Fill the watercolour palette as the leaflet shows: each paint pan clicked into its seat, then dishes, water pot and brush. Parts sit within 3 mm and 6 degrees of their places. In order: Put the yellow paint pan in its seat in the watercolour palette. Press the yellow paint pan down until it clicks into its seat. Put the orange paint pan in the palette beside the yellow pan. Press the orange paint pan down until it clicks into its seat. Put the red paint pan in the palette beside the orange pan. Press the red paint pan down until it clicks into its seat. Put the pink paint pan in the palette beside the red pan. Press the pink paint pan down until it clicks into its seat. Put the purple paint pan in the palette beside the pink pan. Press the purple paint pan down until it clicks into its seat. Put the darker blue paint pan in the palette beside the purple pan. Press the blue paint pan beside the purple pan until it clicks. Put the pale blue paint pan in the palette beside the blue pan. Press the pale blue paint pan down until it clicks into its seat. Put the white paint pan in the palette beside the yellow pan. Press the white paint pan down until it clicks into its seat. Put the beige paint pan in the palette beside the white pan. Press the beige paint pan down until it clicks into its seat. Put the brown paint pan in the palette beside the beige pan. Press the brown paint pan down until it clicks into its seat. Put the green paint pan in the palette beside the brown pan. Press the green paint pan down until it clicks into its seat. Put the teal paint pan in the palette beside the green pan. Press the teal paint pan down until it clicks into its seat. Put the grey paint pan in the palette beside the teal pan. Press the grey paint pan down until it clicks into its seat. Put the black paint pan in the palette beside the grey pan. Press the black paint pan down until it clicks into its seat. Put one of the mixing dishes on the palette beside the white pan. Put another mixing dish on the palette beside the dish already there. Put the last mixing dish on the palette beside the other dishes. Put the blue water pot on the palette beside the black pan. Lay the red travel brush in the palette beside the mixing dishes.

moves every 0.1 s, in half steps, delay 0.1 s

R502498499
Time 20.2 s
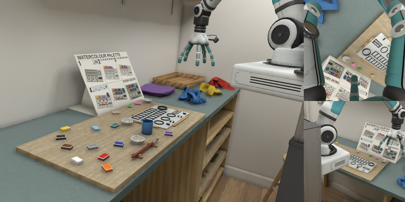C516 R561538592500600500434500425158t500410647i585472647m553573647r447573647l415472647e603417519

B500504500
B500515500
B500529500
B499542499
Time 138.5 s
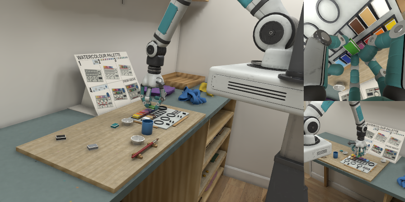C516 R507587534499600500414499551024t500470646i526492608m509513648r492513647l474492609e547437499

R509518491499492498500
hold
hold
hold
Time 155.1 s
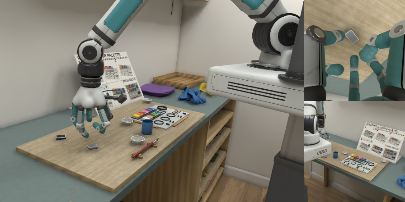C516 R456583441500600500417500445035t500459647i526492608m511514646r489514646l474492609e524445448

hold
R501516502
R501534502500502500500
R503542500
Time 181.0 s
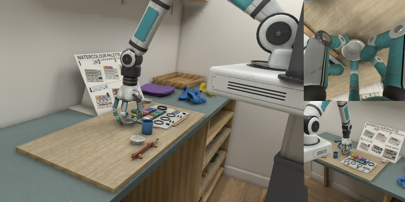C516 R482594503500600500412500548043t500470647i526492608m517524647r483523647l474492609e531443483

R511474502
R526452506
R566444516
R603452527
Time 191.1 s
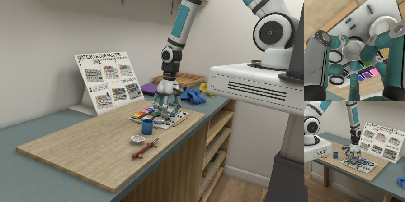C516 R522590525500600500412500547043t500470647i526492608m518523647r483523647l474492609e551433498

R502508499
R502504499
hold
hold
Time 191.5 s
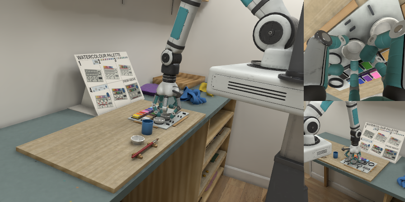C516 R522592525500600500412500547043t500470647i526492608m518523647r483523647l474492609e550435499

hold
Rt500493500m504506500r496506500
Rt500489500m504505499r496505499
Rt500489499
R503500500t500496500m502503500r498503500
Rt500503500m500501501r500501501
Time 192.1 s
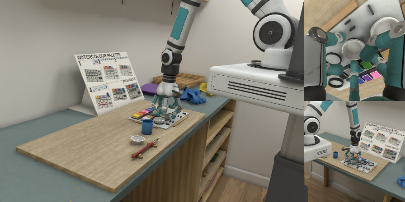C516 R522592525500600500412500547057t500460646i526492608m521528646r480528646l474492609e550435499

Rt500506500m499500501r500500501
hold
hold
hold
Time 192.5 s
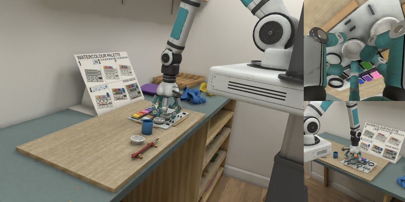C516 R522592525500600500412500547054t500465646i526492608m521528647r479529647l474492609e550435499

R500476497
R496452488500502500500
R483446453500510500500
R468452417500520500500
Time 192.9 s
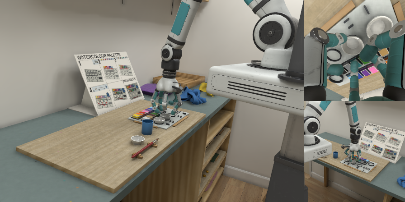C516 R520584521500600500414500550054t500465646i526492608m520528647r479528647l474492609e553429493

R456462394500524500500
R453470386498524501500
R451476385498526501500
R453482383498526501500
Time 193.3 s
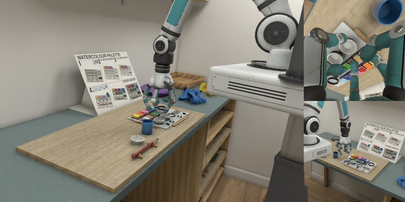C516 R510577497500600501424500565054t500465646i526492608m520528647r479528647l474492609e551423477

R451494385498526501500
R453508386498526501500
R453524391498524501500
R460534400497522500500
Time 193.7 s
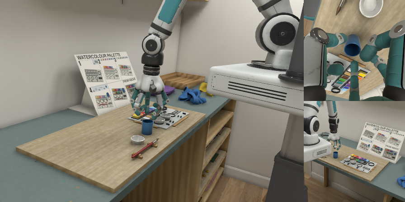C516 R499579473500600501438499579054t500465646i526492608m520528647r479528647l474492609e544425464

R472532427497516500500
R483526456498510501500
R493516480
R498506494498502501500
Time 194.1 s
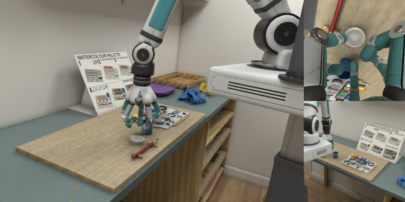C516 R494585461500600501445500584054t500465646i526492608m520528647r479528647l474492609e538430459

R502498499
R503498500
hold
hold
hold
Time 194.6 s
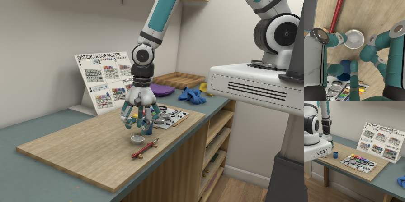C516 R494585461500600500445500584054t500465646i526492608m520528647r479528647l474492609e538430459

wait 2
R505512496
R506526491
R504532492500500503500
R502530496
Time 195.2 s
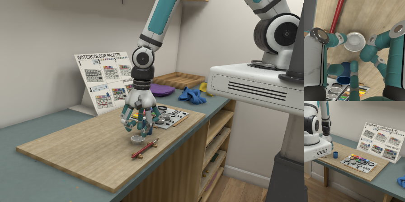C516 R495588460500600500445500584054t500465646i526492608m520528647r479528647l474492609e535432458

R504524499
R503516500500500500500
hold
R503500500
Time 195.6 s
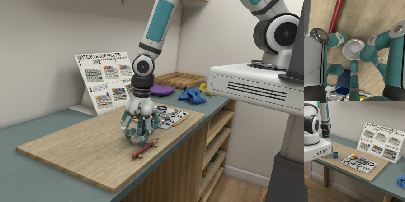C516 R494594460499600500445500584054t500465646i526492608m520528647r479528647l474492609e531436458

hold
hold
Rt500506500m496495500r504495500
hold
hold
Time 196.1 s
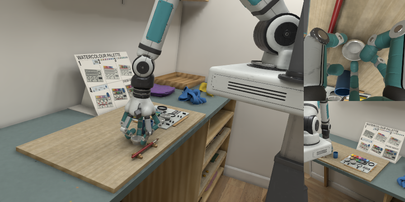C516 R494594460499600500445500584048t500468646i526492608m519526647r481526647l474492609e532436458

Rt500503500m498496499r502497499
Rt500505500m497494498r503496499
Rt500507499m496493497r504494498
Rt500508498m494492496r504493497
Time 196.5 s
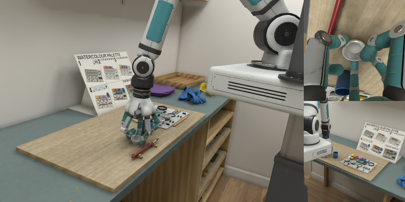C516 R494594460499600500445500584044t500470648i526492608m518524647r483524647l474492609e532436458

Rt500510497m493491496r505492496
Rt500511496m493491495r506492496
hold
hold
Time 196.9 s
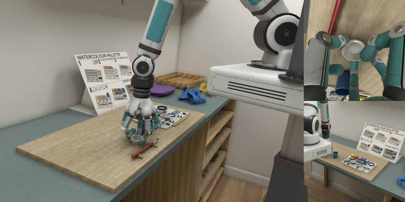C516 R494594460499600500445500584043t500470648i526492608m517524647r482523647l474492609e532436458

R505478504
R508454511500498500500
R516430533500494500500
R525418556500490500500
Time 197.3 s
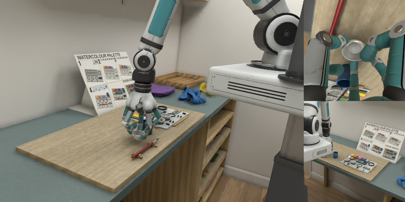C516 R496585463499600500444500583043t500470648i526492608m517524646r482523647l474492609e538429460

R536428578500486500500
R544450592500484500500
R548474604502482499500
R549492610502480499500
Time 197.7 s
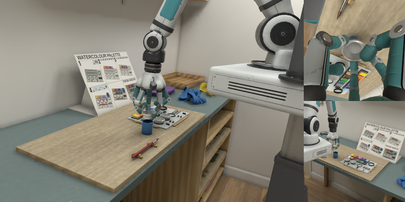C516 R504574482499600500434500575043t500470648i526492608m517524646r482523647l474492609e551421469

R552506610502480499500
R552512613502480499500
R552516613502480499500
R551522611502480499500
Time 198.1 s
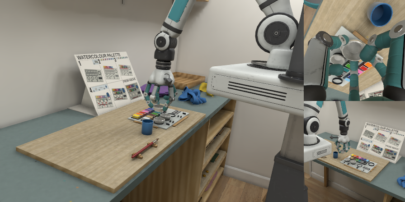C516 R515576506499600499424500565043t500470648i526492608m517524646r482523647l474492609e555422482

R552526610502480499500
R551530609502482499500
R549532605503482500500
R543532594503484500500
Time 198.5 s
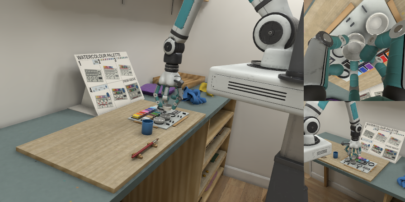C516 R526582530499600499415500553043t500470648i526492608m517524646r482523647l474492609e558428497

R532534565502488499500
R519532536502494499500
R508520514
hold
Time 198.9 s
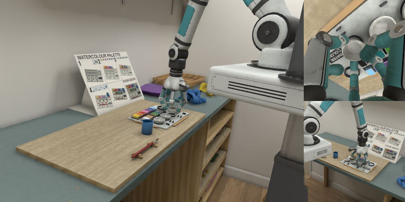C516 R530588540500600499412500548043t500470648i526492608m517524646r482523647l474492609e558434505

hold
hold
hold
R500506500498500497500
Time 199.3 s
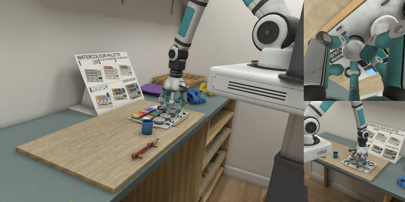C516 R530588539500600500412500548043t500470648i526492608m517524646r482523647l474492609e558434505

R498512501498500494500
R500514500498500494500
R500510500499500498500
R502506499
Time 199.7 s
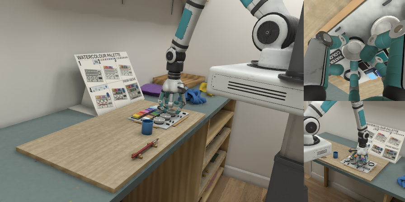C516 R530591540503600498412504548043t500470648i526492608m517524646r482523647l474492609e555437506

R502504499
hold
hold
hold
Rt500490499m504506500r496506500
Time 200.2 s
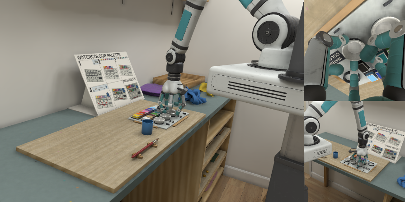C516 R530592539503600498412503548043t500470648i526492608m517524646r482523647l474492609e555437507

Rt500493497m504505499r496505499
Rt500493497
Rt500496499m502503500r498503500
Rt500500501m500501501r500501501
